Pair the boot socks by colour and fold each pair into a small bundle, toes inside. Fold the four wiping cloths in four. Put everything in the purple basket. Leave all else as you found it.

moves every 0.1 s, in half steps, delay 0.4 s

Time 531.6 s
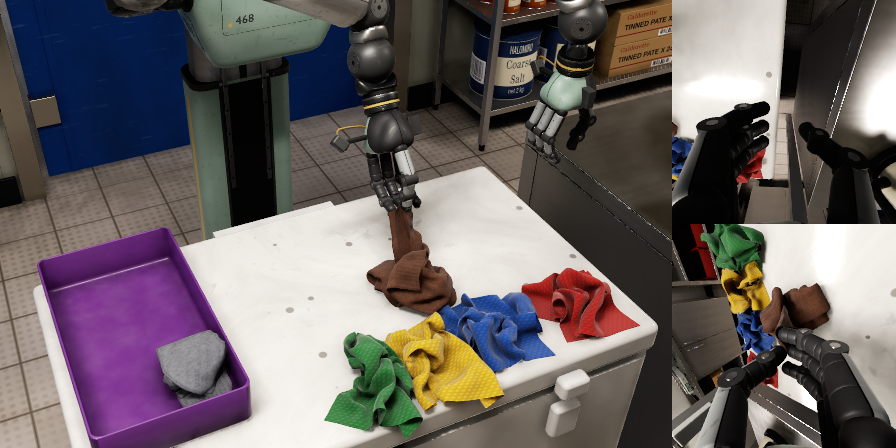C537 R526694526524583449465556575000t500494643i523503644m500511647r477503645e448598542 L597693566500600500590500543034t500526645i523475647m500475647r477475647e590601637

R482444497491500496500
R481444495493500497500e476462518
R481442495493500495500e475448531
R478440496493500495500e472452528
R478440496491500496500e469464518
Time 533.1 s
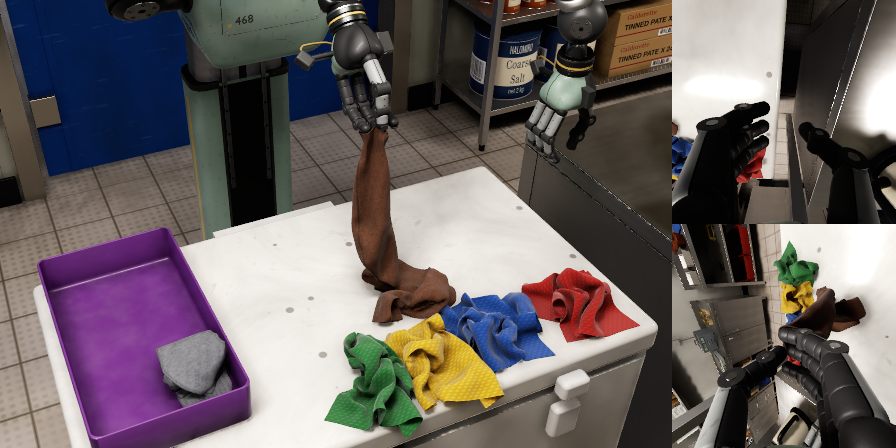C537 R516656522530571436469571564000t500494643i523503644m500511647r477503645e430575552 L597693566500600500590500543034t500526645i523475647m500475647r477475647e590601637

hold
hold
hold
hold
hold
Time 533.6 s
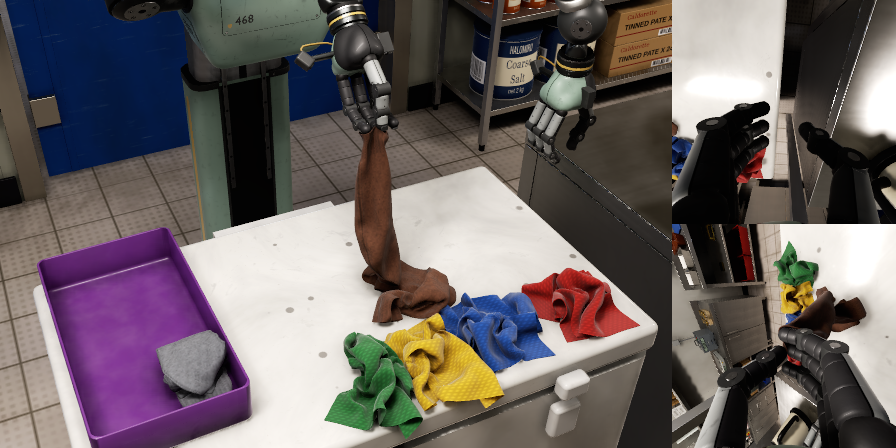C537 R515656523530571436469571564000t500494643i523503644m500511647r477503645e429575552 L597693566500600500590500543034t500526645i523475647m500475647r477475647e590601637

hold
hold
hold
hold
R496470500499502497500e495484513
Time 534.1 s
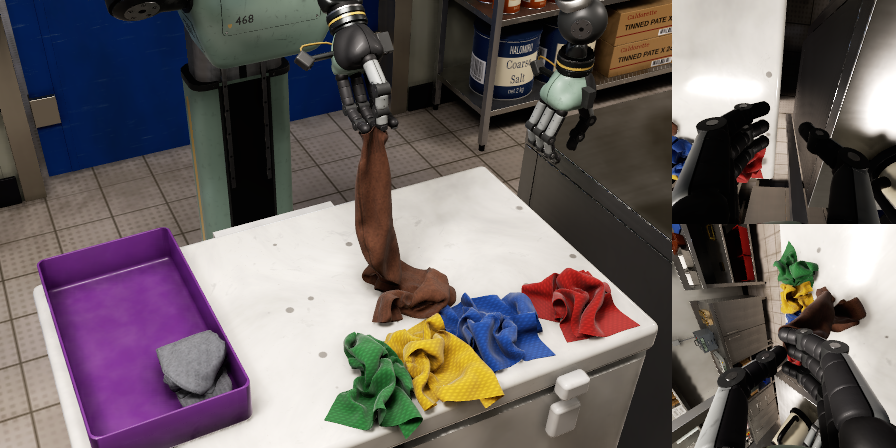C537 R515656523530571436469571564000t500494643i523503644m500511647r477503645e429575552 L597693566500600500590500543034t500526645i523475647m500475647r477475647e590601637

R494440500499504497500e487462538
R494428500498504499500e484462541
R493432502498504499500e485476528
R490436498496506499500e486482520
R489442496496506499500e487484516
R488448493498504499500e488486515
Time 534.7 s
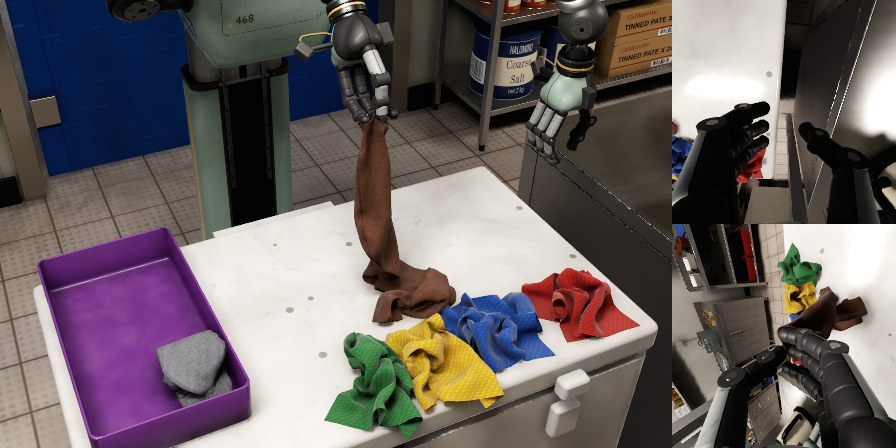C537 R515650522530570435471571564000t500494643i523503644m500511647r477503645e428570556 L597693565500600500590500543034t500526645i523475647m500475647r477475647e590601637

R487452495499504497500e487488516
R484456496497506497500e488484525
R482460495496506499500e490480531
R481464493498506499500e493482525
R478470489500508500500
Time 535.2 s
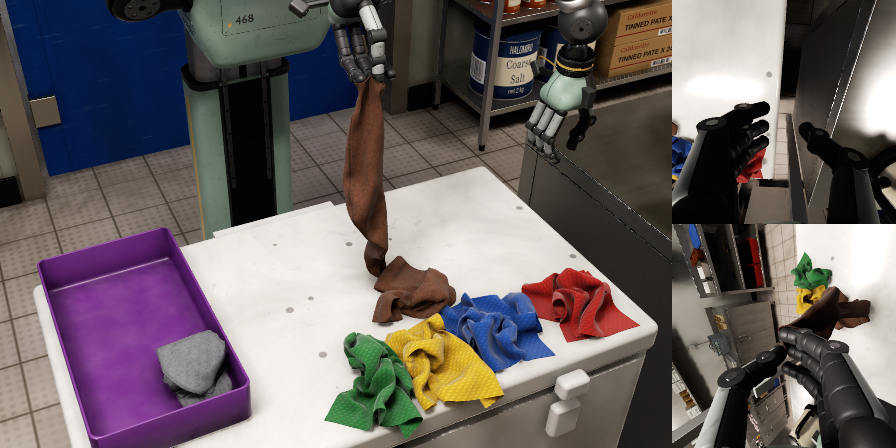C537 R513634521527568432474573563000t500494643i523503644m500511647r477503645e423564562 L597693565500600500590500543034t500526645i523475647m500475647r477475647e590601637

R473472485500510500500
R469474481500510500500
R463476479500510500500
R457476477498510499500
R457478477498510499500
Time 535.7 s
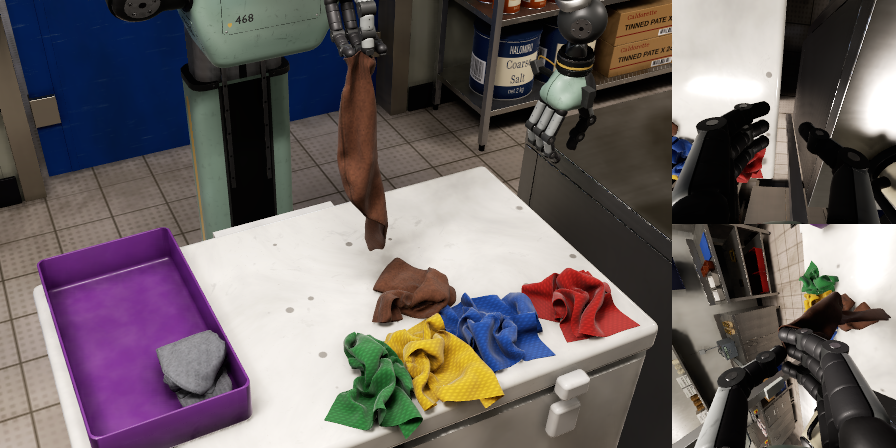C537 R509624519524567430479574564000t500494643i523503644m500511647r477503645e420560569 L597693566500600500590500543034t500526645i523475647m500475647r477475647e590601637

R458484475500510500500
R460490476500512500500
R461494479500512500500e489500500
R463496479500510500500e491500501
R464498482500510500500
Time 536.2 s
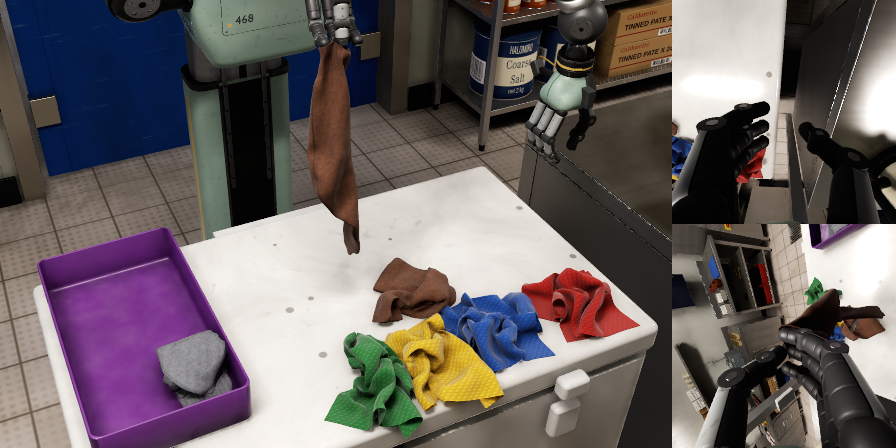C537 R499617513517567427485574565000t500494643i523503644m500511647r477503645e413559569 L597693566500600500590500543034t500526645i523475647m500475647r477475647e590601637

R464500482500512500500
R463500479500512500500e498496506
R465502480500512500500e498492516
R464502482500512500500e498494512
R464504482500512500500
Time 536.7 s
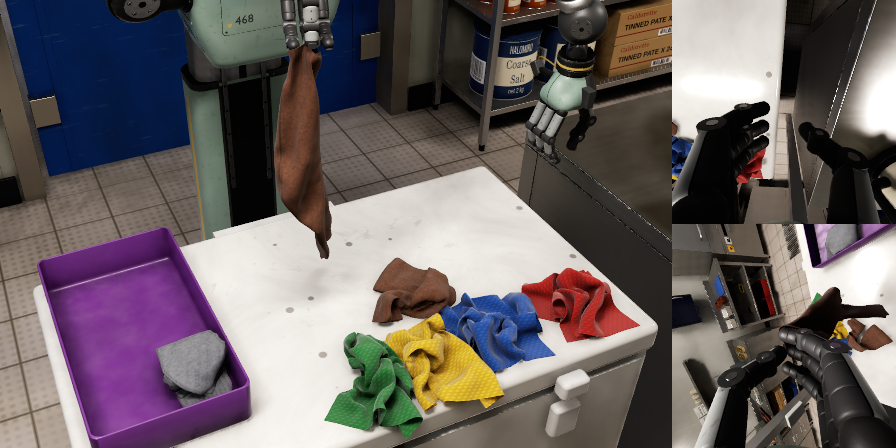C537 R490616507510567426491574566000t500494643i523503644m500511647r477503645e410559569 L597693566500600500590500543034t500526645i523475647m500475647r477475647e590601637

R462506481500512500500
R463508479500512500500
R466508483500510500500
R478506489
R492500499498502499500
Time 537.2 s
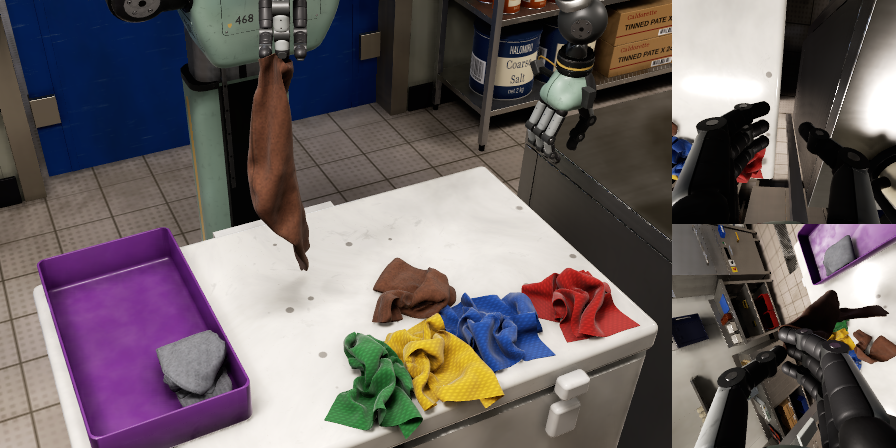C537 R481617501502567426499574567000t500494643i523503644m500511647r477503645e409558571 L597693566500600500590500543034t500526645i523475647m500475647r477475647e590601637

R497498503
hold
hold
hold
hold
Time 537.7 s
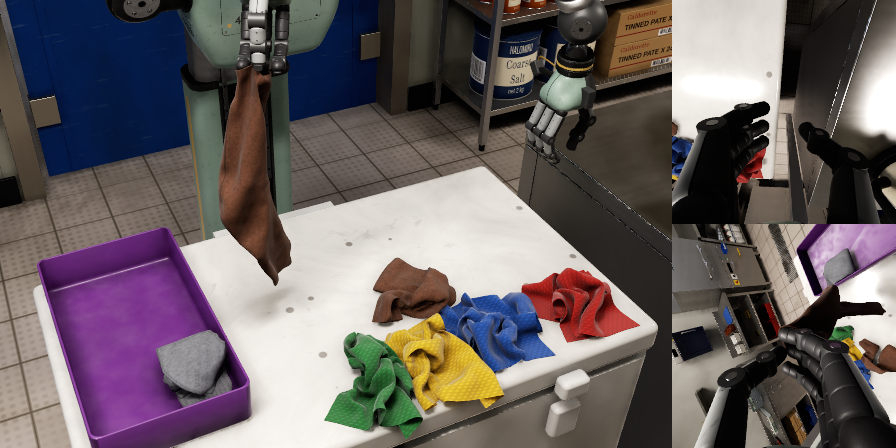C537 R475619497497567426503574567000t500494643i523503644m500511647r477503645e407559569 L597693565500600500590500543034t500526645i523475647m500475647r477475647e590601637

hold
hold
hold
hold
hold
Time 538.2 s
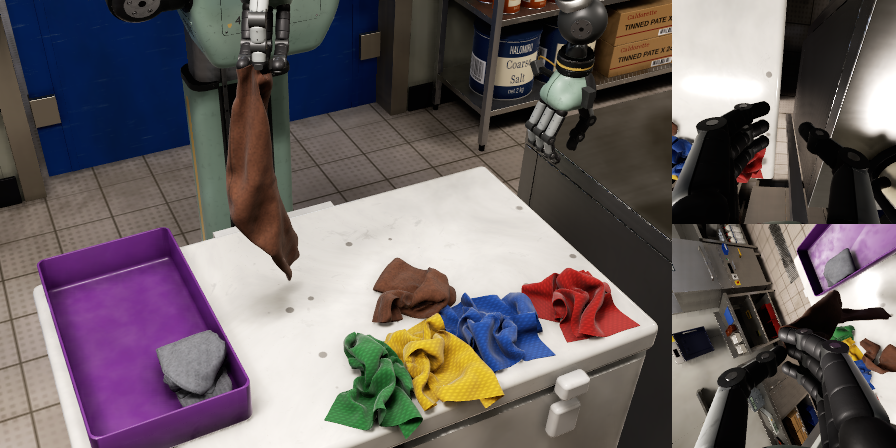C537 R475619497497567426504574567000t500494643i523503644m500511647r477503645e407559569 L597693566500600500590500543034t500526645i523475647m500475647r477475647e590601637

hold
hold
hold
hold
hold
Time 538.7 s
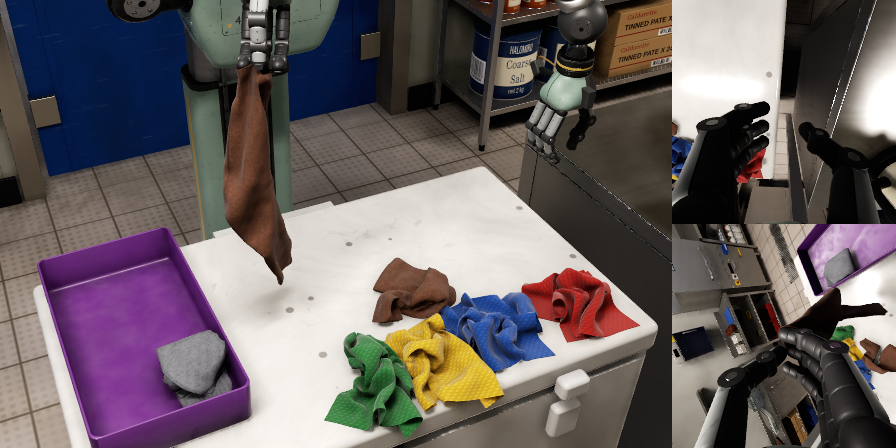C537 R475619498497567426504574567000t500494643i523503644m500511647r477503645e407559569 L597693566500600500590500543034t500526645i523475647m500475647r477475647e590601637

hold
hold
hold
hold
hold
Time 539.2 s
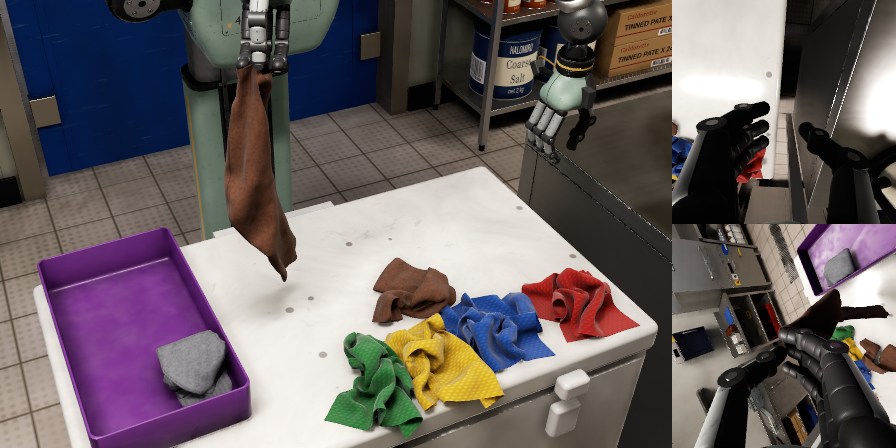C537 R475619498497567426504574567000t500494643i523503644m500511647r477503645e407559569 L597693566500600500590500543034t500526645i523475647m500475647r477475647e590601637

hold
hold
hold
hold
hold
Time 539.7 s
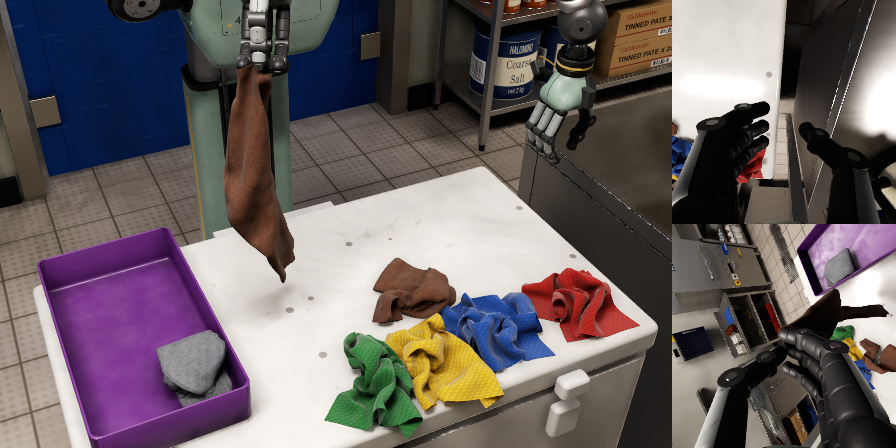C537 R475619498497567426504574567000t500494643i523503644m500511647r477503645e407559569 L597693566500600500590500543034t500526645i523475647m500475647r477475647e590601637

hold
hold
hold
hold
R493504474
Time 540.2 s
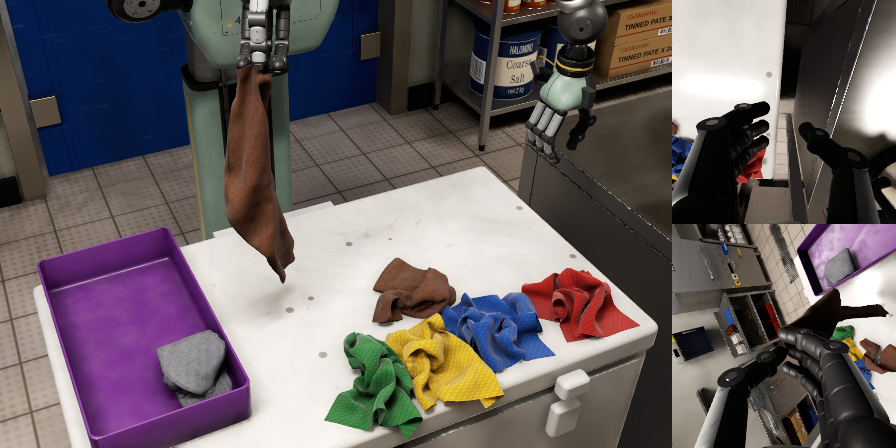C537 R475619498497567426504574567000t500494643i523503644m500511647r477503645e407559569 L597693566500600500590500543034t500526645i523475647m500475647r477475647e590601637

R490508447500498500500
R488510437502496501500
R488510442
R487510450498498499500e502514479
R488510454498496499500e499512480
